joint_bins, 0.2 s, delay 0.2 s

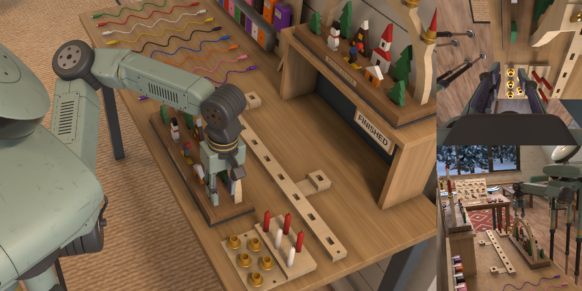R joints -52 110 69 129 61 93 31, 541 -106 152, 0 0 -100, 93 -37 0, 35. Torso joints 610. Base. Camera -19 -601 1004, 54 49 -69, 68 -74 1

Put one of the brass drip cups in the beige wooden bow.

142 126 145 132 141 117 115 74 128 128 128 128
